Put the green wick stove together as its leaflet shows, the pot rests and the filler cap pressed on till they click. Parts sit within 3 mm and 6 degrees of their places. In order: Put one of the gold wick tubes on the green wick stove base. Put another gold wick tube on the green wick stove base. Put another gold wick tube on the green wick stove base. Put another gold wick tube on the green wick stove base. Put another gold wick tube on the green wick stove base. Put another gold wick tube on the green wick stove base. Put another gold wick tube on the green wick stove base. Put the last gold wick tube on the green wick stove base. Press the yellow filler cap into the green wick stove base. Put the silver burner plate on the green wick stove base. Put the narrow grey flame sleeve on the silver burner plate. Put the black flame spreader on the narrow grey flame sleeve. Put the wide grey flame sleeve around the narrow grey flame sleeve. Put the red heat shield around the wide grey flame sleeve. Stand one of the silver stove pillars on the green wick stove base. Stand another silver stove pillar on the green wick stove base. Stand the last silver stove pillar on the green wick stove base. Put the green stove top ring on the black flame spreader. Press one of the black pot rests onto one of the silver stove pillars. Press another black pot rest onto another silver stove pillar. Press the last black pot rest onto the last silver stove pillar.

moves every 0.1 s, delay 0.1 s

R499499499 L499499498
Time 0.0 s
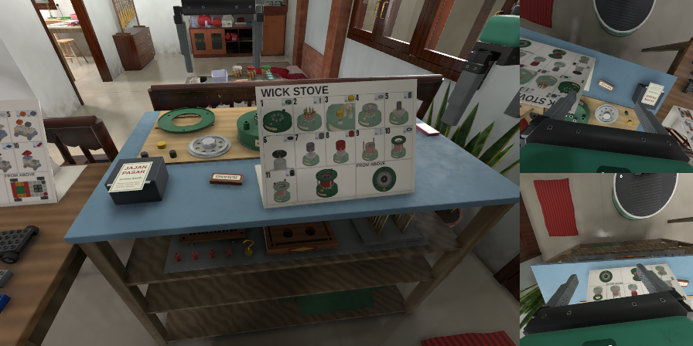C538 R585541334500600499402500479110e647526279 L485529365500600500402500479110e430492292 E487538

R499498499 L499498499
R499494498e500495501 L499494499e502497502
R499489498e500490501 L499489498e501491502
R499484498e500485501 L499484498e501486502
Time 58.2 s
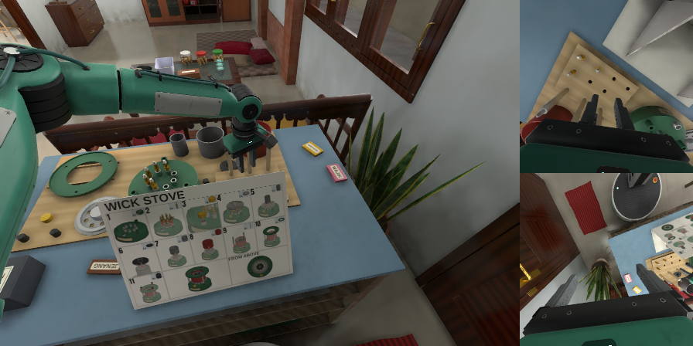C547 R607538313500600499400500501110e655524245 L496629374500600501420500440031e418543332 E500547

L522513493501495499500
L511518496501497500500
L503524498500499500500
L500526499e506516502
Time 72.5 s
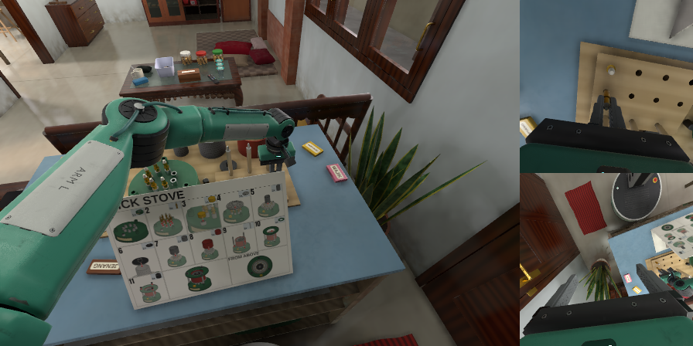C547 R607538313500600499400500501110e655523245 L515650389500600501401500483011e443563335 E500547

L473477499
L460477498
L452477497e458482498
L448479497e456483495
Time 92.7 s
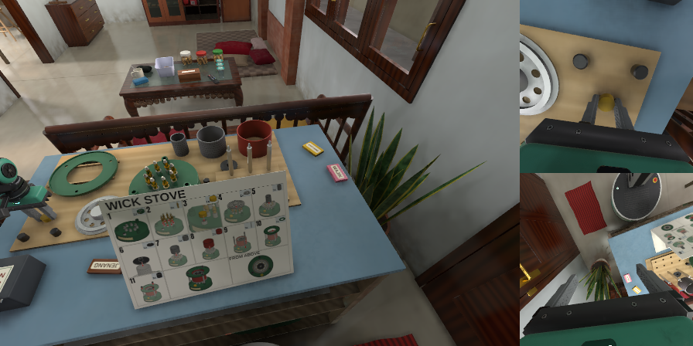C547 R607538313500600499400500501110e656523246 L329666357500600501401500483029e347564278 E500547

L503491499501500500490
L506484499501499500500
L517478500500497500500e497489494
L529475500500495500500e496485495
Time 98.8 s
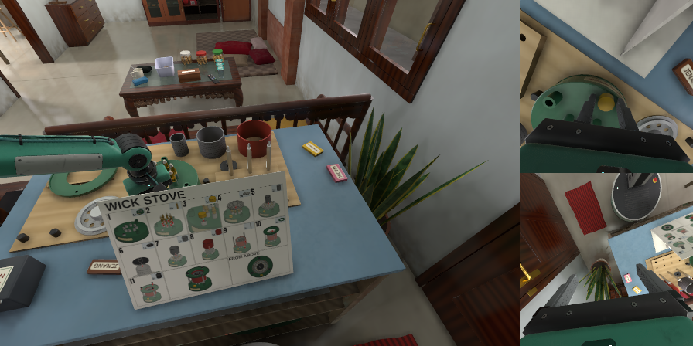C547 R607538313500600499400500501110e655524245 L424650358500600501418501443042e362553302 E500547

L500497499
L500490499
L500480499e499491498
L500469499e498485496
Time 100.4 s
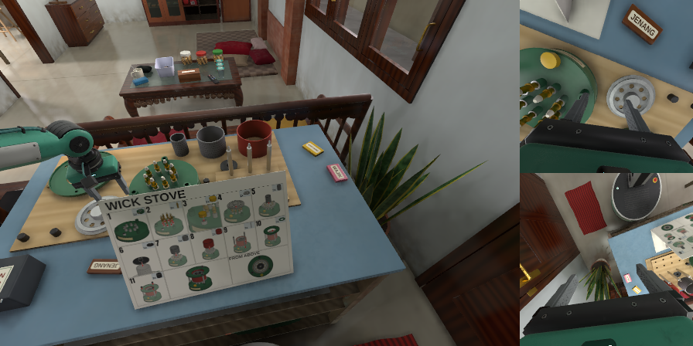C547 R607538313500600499400500501110e655523246 L385645360500600501404501471066e348553282 E500547

L461525500500509501500
L470521500501507500500
L479516499501505500500
L488510499500503501500
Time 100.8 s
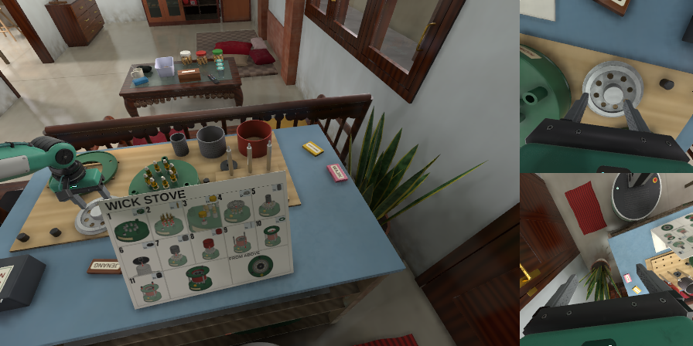C547 R607538313500600499400500501110e656523246 L372654361501600501402501481066e348557280 E500547

L495505500500502501500
hold
hold
hold
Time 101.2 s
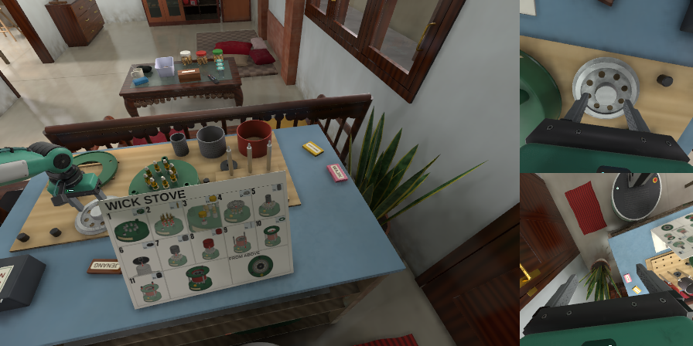C547 R607538313500600499400500501110e655523246 L370656361500600501401500483066e348558281 E500547

hold
L500505499
L501511499e503501507
L501515499e505502509
L501514499
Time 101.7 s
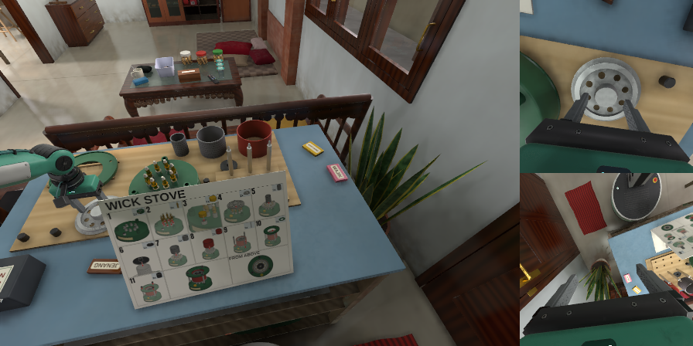C547 R607538313500600499400500501110e655523246 L370660361500600501401500483066e349558283 E500547

L500511499
L500506499
hold
hold
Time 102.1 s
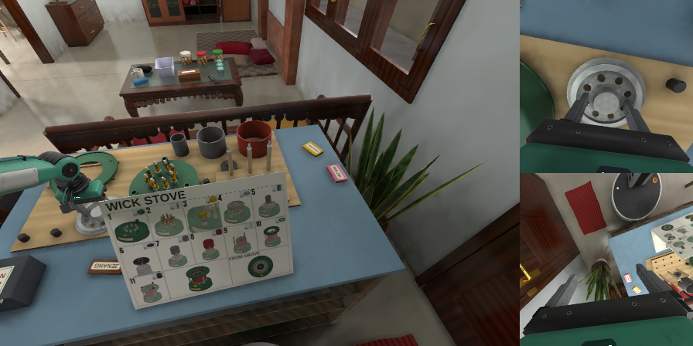C547 R607538313500600499400500501110e656524246 L370665361500600501401500483066e349560284 E500547

L500499499500500500460
L500499499500500500460
L500499499500500500460
L500499499500500500490
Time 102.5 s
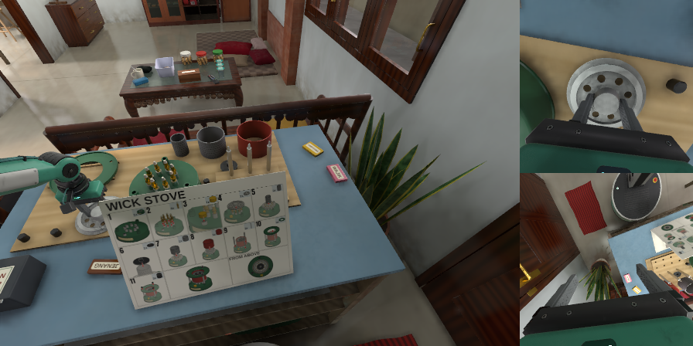C547 R607538313500600499400500501110e656524246 L370665361500600501401500483048e349560284 E500547

L500498499500500500490
L500492499500500500490
L501483500
L504471501
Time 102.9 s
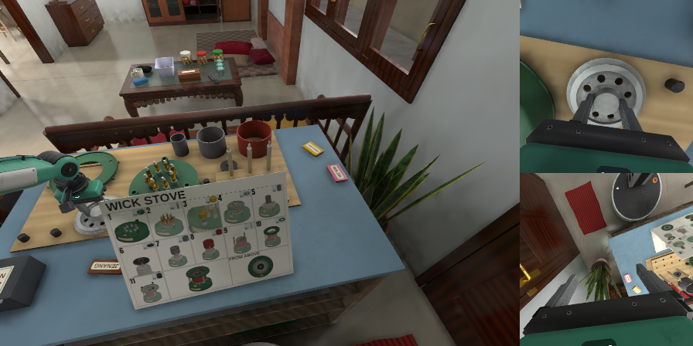C547 R607538313500600499400500501110e656524245 L370662361500600501401500483048e349559282 E500547

L507460502
L514454505e499485497
L520453508e502485503
L527454512e505485508
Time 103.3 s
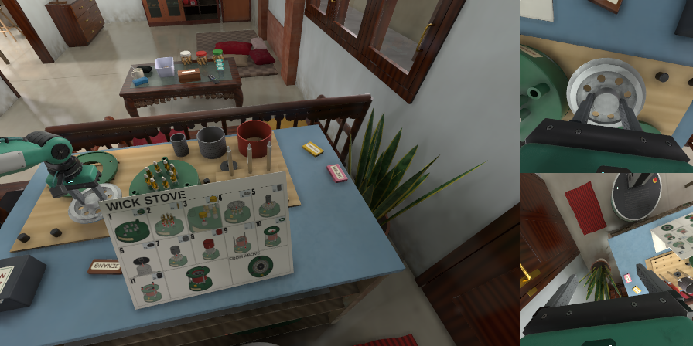C547 R607538313500600499400500501110e656524246 L375644363500600501401500483048e348554281 E500547

L532458514e508485513
L537463515e512484519
L540467517
L542472518
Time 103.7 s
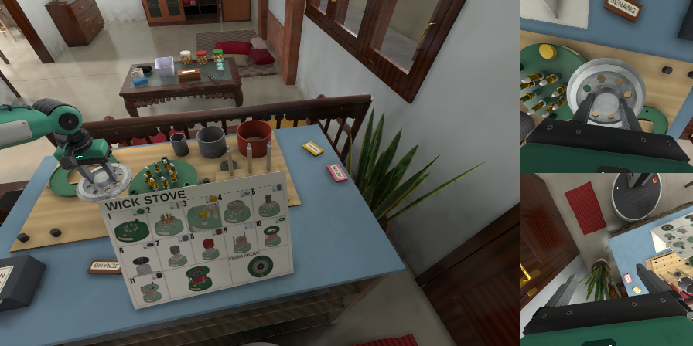C547 R607538313500600499400500501110e655523246 L391628369500600501401500483048e353547288 E500547

L544477519
L546483519501500499500e524490531
L547489519e527493533
L542498517e526497530
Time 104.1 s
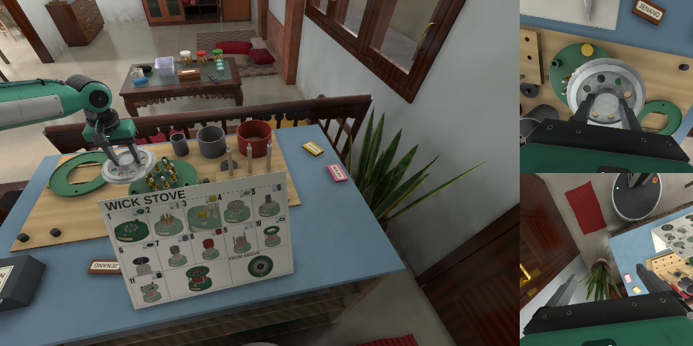C547 R607538313500600499400500501110e655524245 L410621378500600501401500483048e362543300 E500547

L534507514e524503527
L520514508e516507518
L509515503e510506511
L502512499e505506506
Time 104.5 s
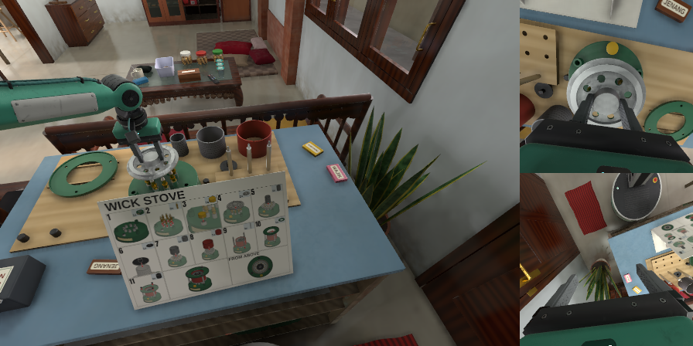C547 R607538313500600499400500501110e655524245 L420626382500600501401500483048e369544307 E500547

L500506499
hold
hold
hold
L499504498
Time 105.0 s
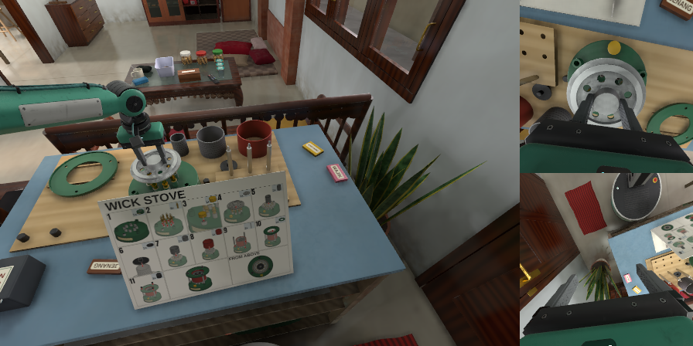C547 R607538313500600499400500501110e655524245 L421628382500600501401501483048e369545308 E500547

L499510498
L499511498
L499508499
L499506499
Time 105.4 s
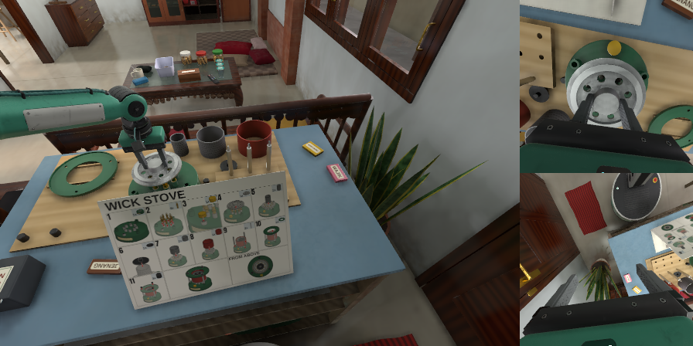C547 R607538313500600499400500501110e655524245 L420632382500600501401501483048e370548308 E500547

L500507499
L500510499
L500512499
L500510499
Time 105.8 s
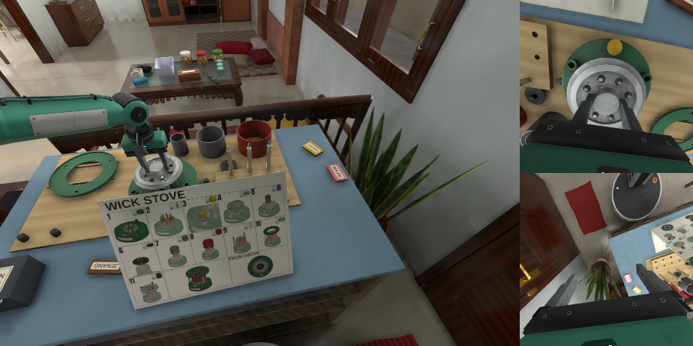C547 R607538313500600499400500501110e655524245 L420638382500600501401500483048e370550309 E500547

L500507498
L500503498
hold
hold
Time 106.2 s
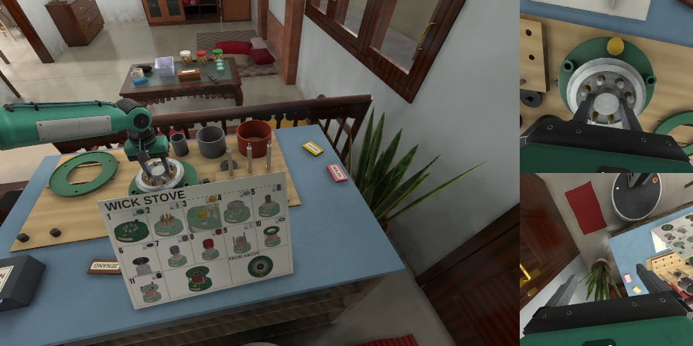C547 R607538313500600499400500501110e655524245 L420640382500600501401500483048e370551310 E500547

hold
L499500499500500500510
L499500499500500500505
hold
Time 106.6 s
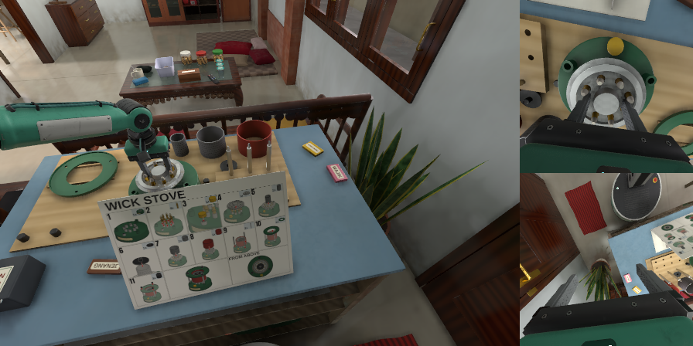C547 R607538313500600499400500501110e655524245 L420640382500600501401500483053e370551310 E500547

hold
L500496499e502495501
L500489499
L500479499
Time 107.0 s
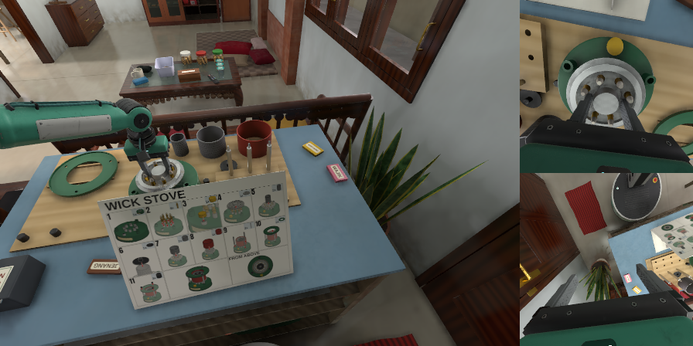C547 R607538313500600499400500501110e655523245 L420637382500600501401500483053e371549310 E500547

L499469499
L500460499
L500453499e498482495
L500450499e499480495
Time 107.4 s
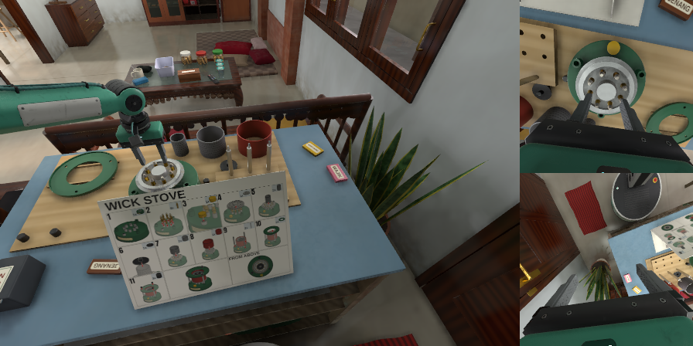C547 R607538313500600499400500501110e655524245 L420620382500600501401500483053e369543307 E500547

L500448500e500480495
L499449499e502479496
L499448499e502481496
L500451499e503482497
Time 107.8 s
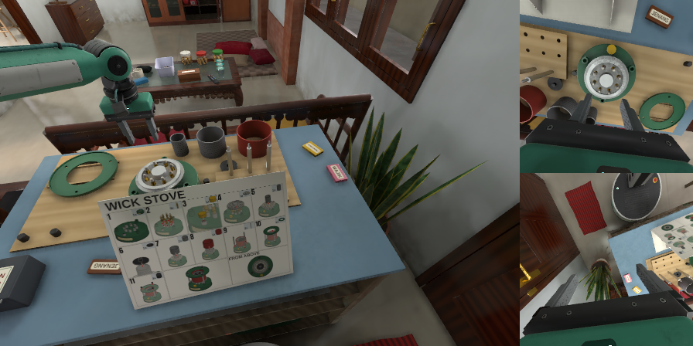C547 R607538313500600499400500501110e655524245 L420600382500600501401500483053e368534304 E500547

L500456499e504484498
L500464500e505487500
L499473500e504491500
L500482499e504494501
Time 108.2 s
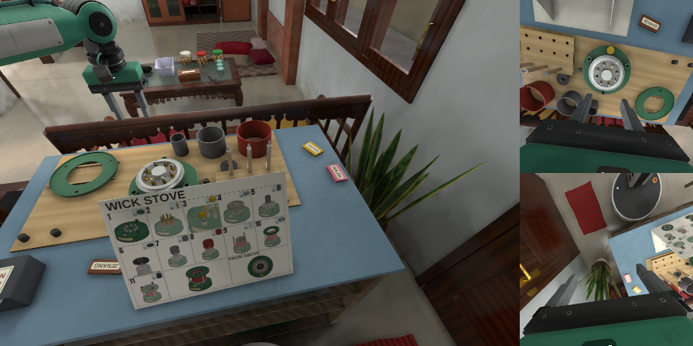C547 R607538313500600499400500501110e655524245 L420584382500600501401500483053e369528303 E500547

L499490499e503497501
L499495499e502498501
hold
hold
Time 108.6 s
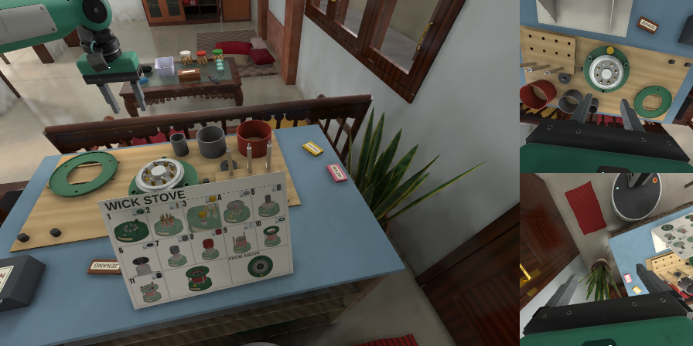C547 R607538313500600499400500501110e655524245 L420582382500600501401500483053e370527303 E500547

hold
L500499499 B500501496
B498504483
B497509466
B495513451
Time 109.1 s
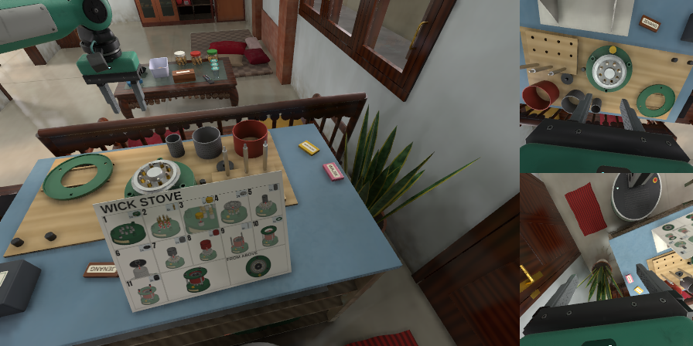C547 R607538313500600499400500501110e655524248 L420582382500600501401500483053e369527300 E500547

B494516441
B494517435
B495517435
B495516441
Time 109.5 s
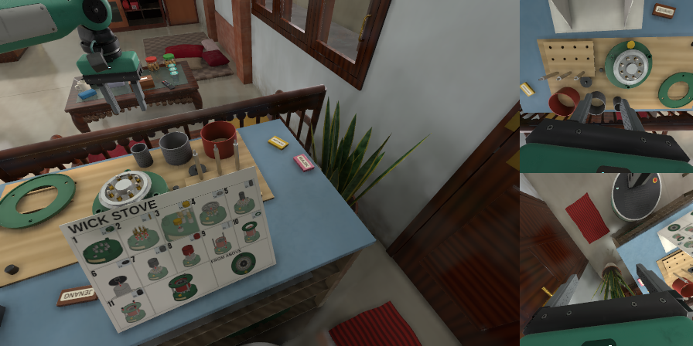C547 R607538313500600499400500501110e655524246 L420582382500600501401500483053e370527303 E500547

B495513452
B497508466
B499504484
hold
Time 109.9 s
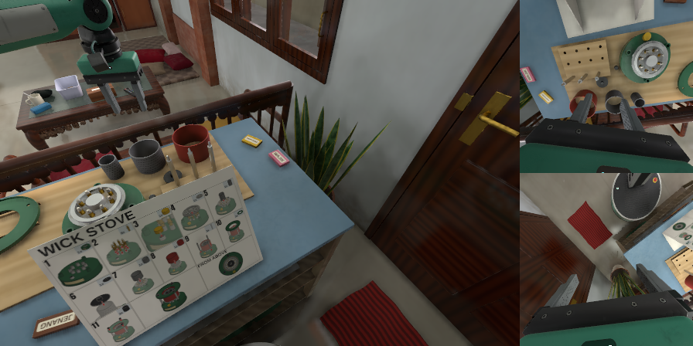C547 R607538313500600499400500501110e655524246 L420582382500600501401500483053e370527303 E500547

hold
hold
hold
hold
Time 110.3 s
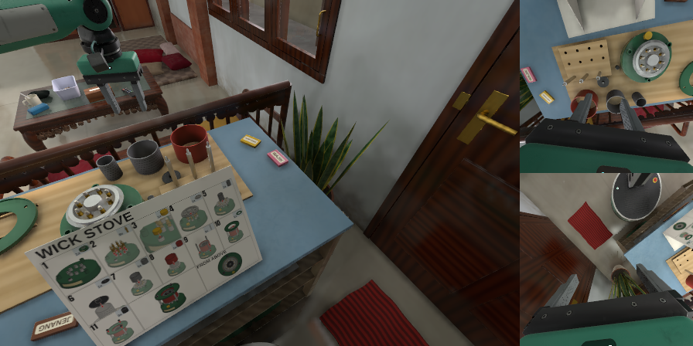C547 R607538313500600499400500501110e655524245 L420582382500600501401500483053e370527303 E500547

hold
hold
L495505501501499500523
L489511503501498500500
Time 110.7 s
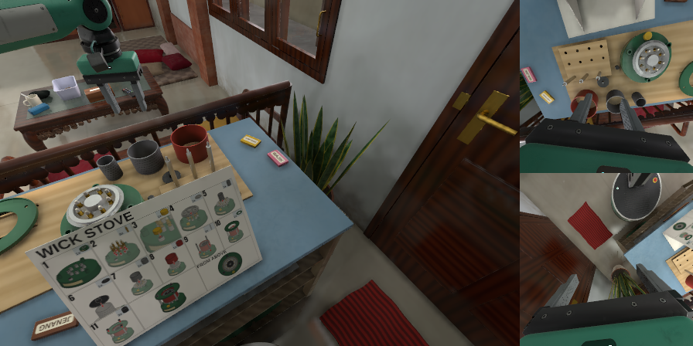C547 R607538313500600499400500501110e655524245 L419583383500600502402500482068e369528303 E500547

L480519505502497501500
L474525507503496501500
L469531510503495501500
L465535511503494501500e493515498
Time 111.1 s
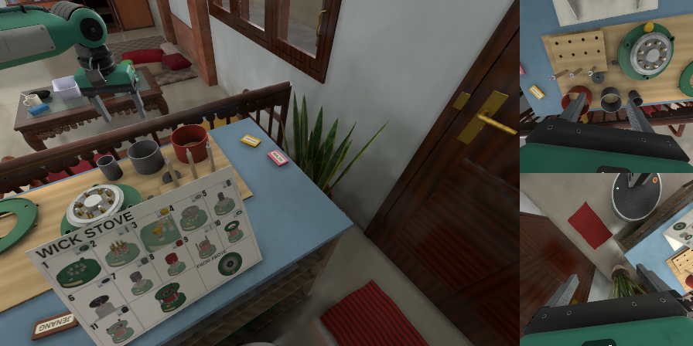C547 R607538313500600499400500501110e655524245 L410593386498600505403499477076e366533302 E500547

L463536512504494501500e494515499
L464536512504494501500e495516499
L464537511504494502500
L464536511504494502500
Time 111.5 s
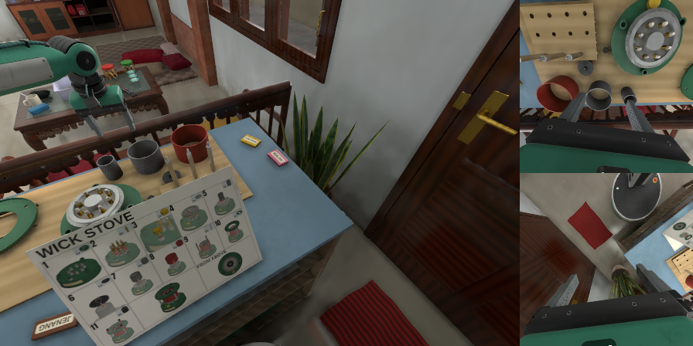C547 R607538313500600499400500501110e655524245 L394609392496599510405499468076e363540301 E500547

L464536512504494501500
L464536512505494501500
L464536512505494502500e502517506
L465535511504494502500e504517507
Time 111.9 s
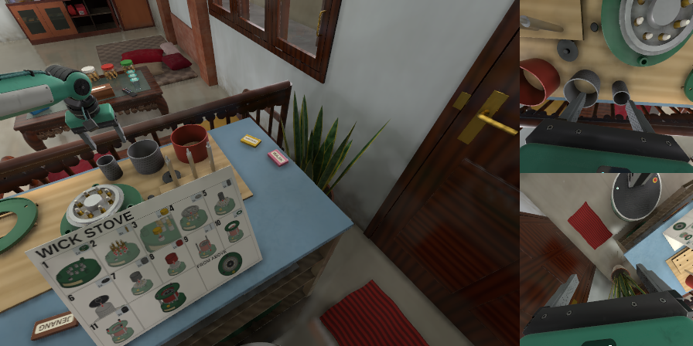C547 R607538313500600499400500501110e655524245 L379625398493599515408500460076e363548301 E500547

L468533510504494501500e505518508
L471529509504495501500
L478522508503496501500
L485515505502497501500
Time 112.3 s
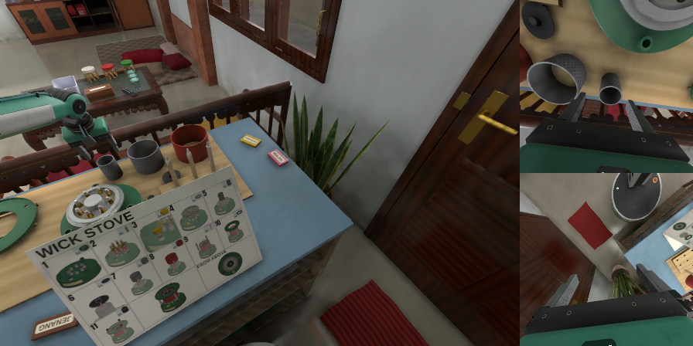C547 R607538313500600499400500501110e655524245 L366638403491598519412501453076e364555304 E500547

L491509503
L494504501501499500500
hold
hold
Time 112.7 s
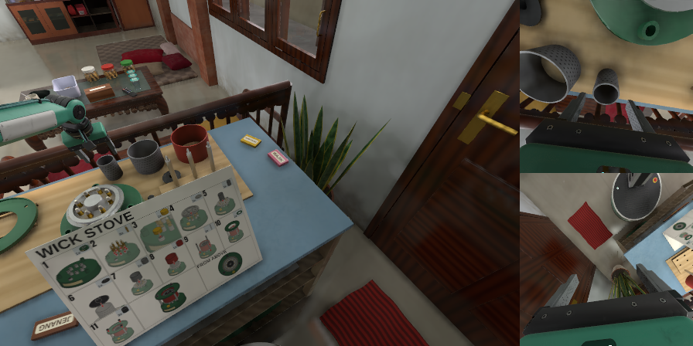C547 R607538313500600499400500501110e655524245 L364641404490598520413501451076e365557305 E500547

hold
hold
L501506500
L501513501
L501519501
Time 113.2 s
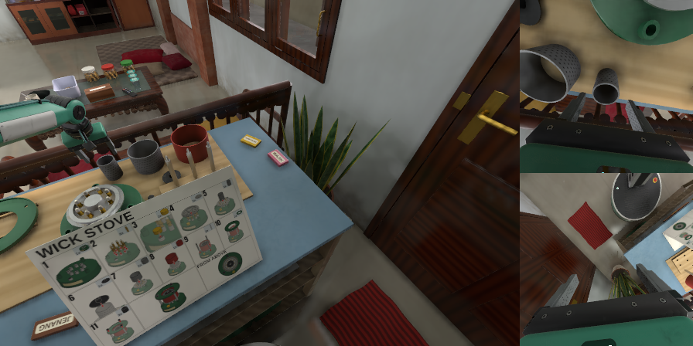C547 R607538313500600499400500501110e655524245 L364643404490598520413501451076e366559306 E500547

L500519500
L500515499
L500508498
hold
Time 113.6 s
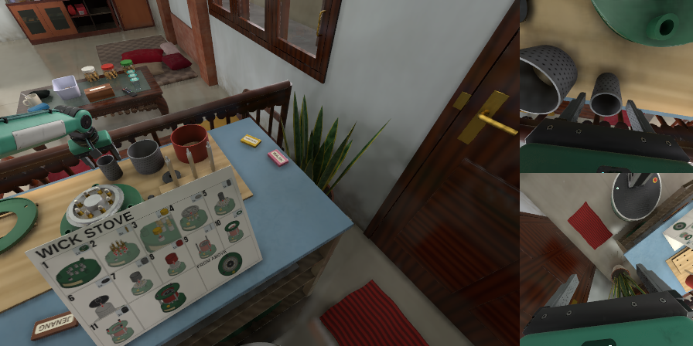C547 R607538313500600499400500501110e655524245 L364651405490598519413501451076e367563307 E500547

L500499499
L500499500500500501460
L500499499500500501460
L501499499500500500460
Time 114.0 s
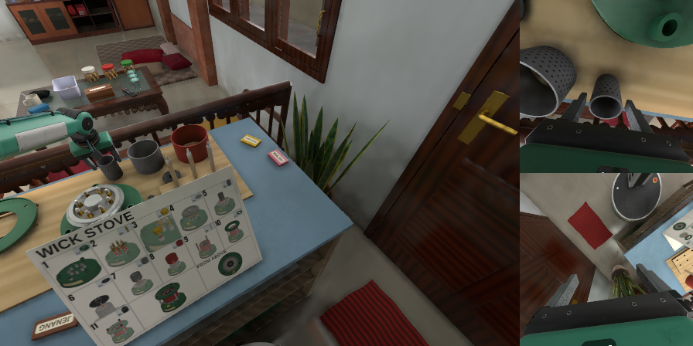C547 R607538313500600499400500501110e655524245 L364651405489598519413500451057e367563307 E500547

L500499499500500499490
L500498499500500500490
L500492498501500500490e500494501
L501483498
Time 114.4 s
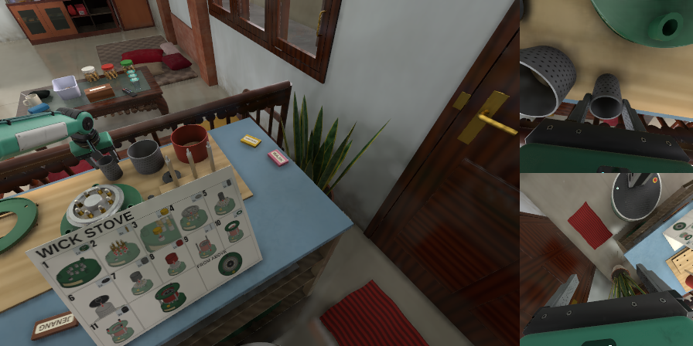C547 R607538313500600499400500501110e655524245 L364651405490598519413500451057e367562307 E500547

L502473495500500500500
L504466490
L506460482
L508458474e481476476
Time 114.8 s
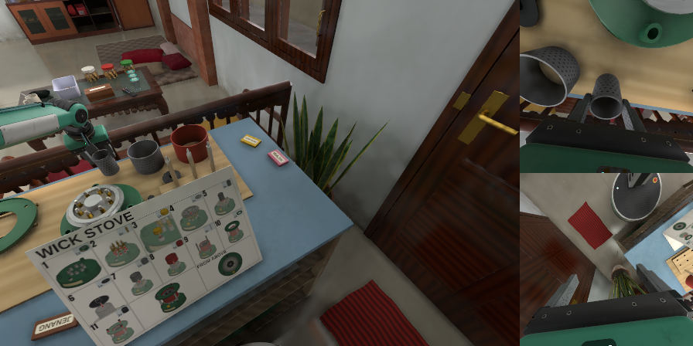C547 R607538313500600499400500501110e655524245 L365639402490597520413501451057e362554301 E500547

L511460468e480478472
L513464464e480483469
L514469460e481488469
L514471459e482490467
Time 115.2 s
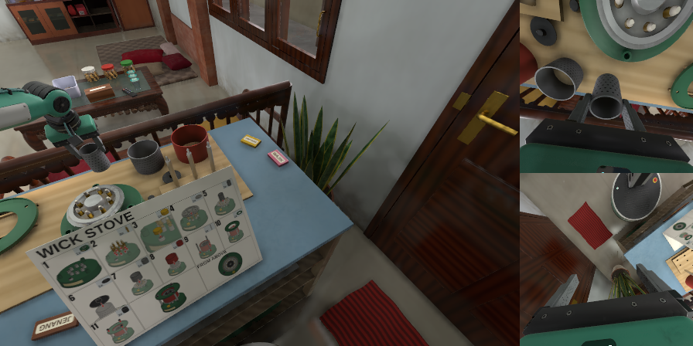C547 R607538313500600499400500501110e655524245 L369623388489597520413501451057e352546287 E500547

L515474457e483495467
L516478455e484499466
L516482454e486500467
L516486454
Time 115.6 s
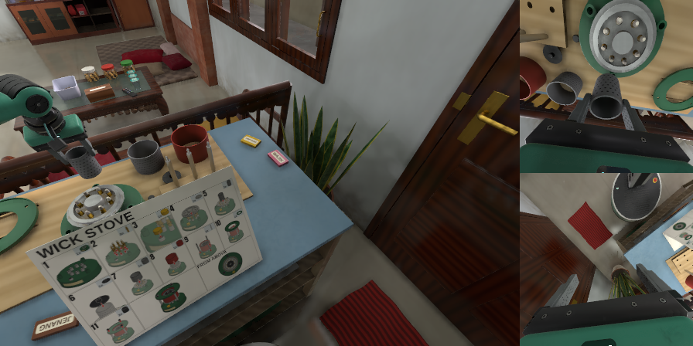C547 R607538313500600499400500501110e655524246 L376613370489597520413501451057e345545272 E500547

L514493459
L512501467
L508508479
L504512489
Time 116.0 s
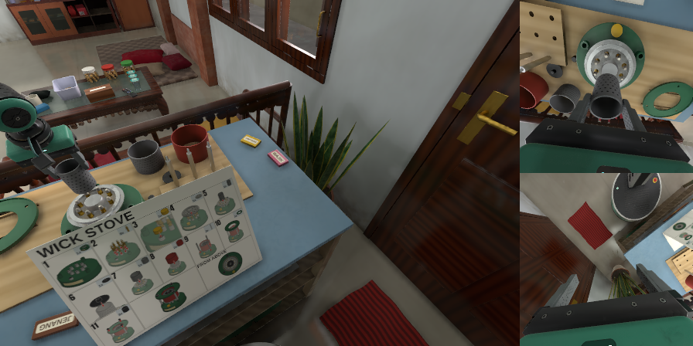C547 R607538313500600499400500501110e655523246 L381611354489597520413500451057e341548262 E500547

L501511496
L500507498
hold
hold
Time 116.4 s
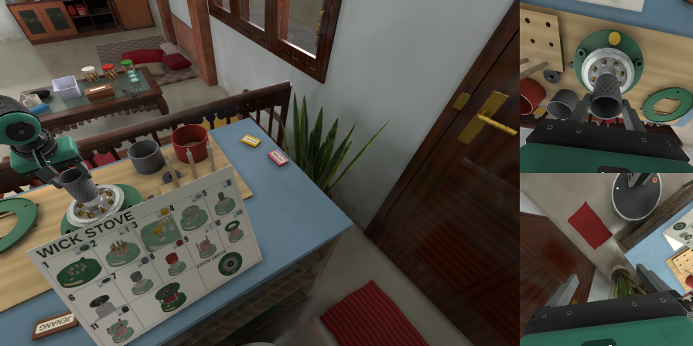C547 R607538313500600499400500501110e655523246 L381616353489597520413500451057e341549262 E500547

hold
L500506500
L500513501
L500515500
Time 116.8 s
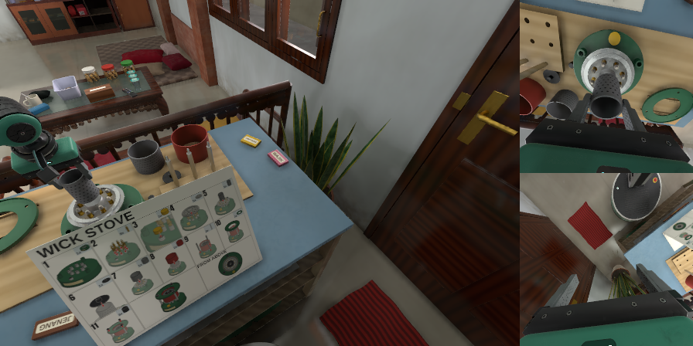C547 R607538313500600499400500501110e655524246 L381618353490597520413500451057e341550263 E500547

L500512499
L500510498
L500510498
L500510499
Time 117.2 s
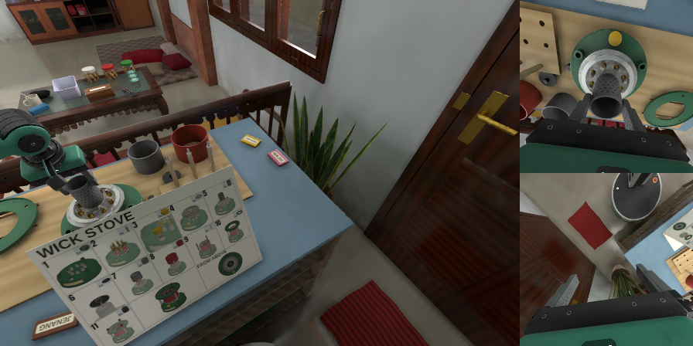C547 R607538313500600499400500501110e655524246 L381623353489598520413500451057e341551263 E500547

L500509499
L500505499e501497503
hold
hold
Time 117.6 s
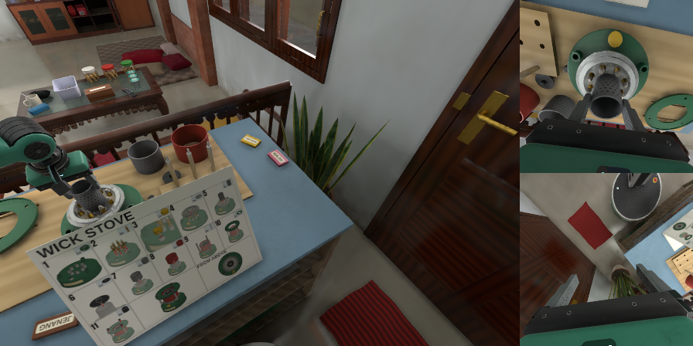C547 R607538313500600499400500501110e655524246 L381626353489597520413500451057e341550264 E500547

hold
L500501499500500499513
hold
L500500499
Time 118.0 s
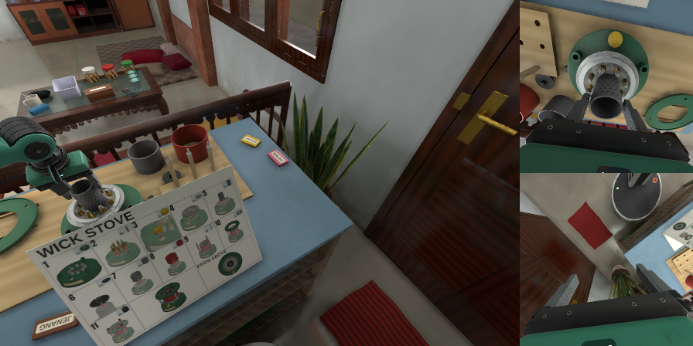C547 R607538313500600499400500501110e655524246 L381627353490598519413501451070e341550264 E500547

hold
hold
L500494499
L500489499
L500483499
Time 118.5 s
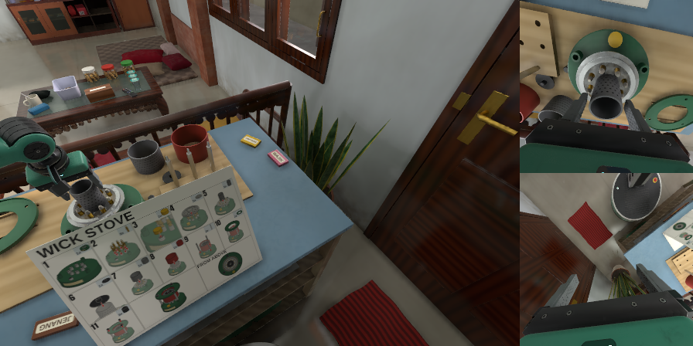C547 R607538313500600499400500501110e655524246 L381625353490598520413501451070e341550263 E500547

L501479500
L506478505499503500500
L511479513498508500500
L519483524497511500500
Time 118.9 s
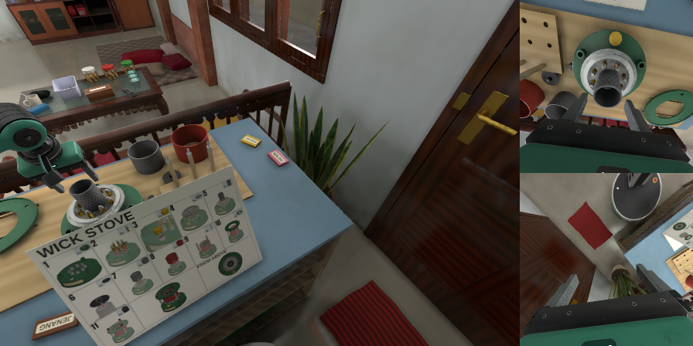C547 R607538313500600499400500501110e656524246 L384616356491598519410500456070e342548266 E500547

L526488533496513500467e519481544
L531493539496515500500e525482551
L533496540496516500500e528488551
L532502539496516499500e530493549
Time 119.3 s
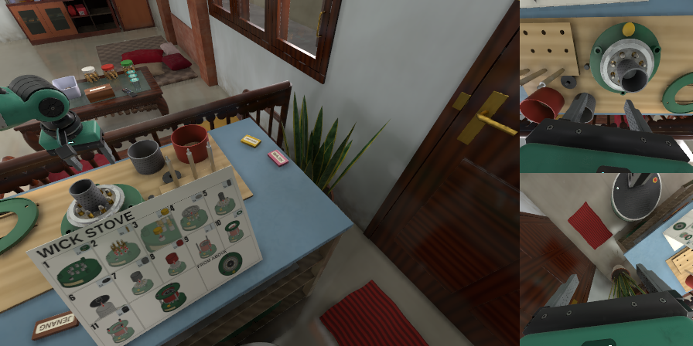C547 R607538313500600499400500501110e655524246 L394613370494599514404498474070e352541285 E500547

L532505540497516499500e533496548
L531510539497516500500
L530516537496516500500
L528523535496516499500
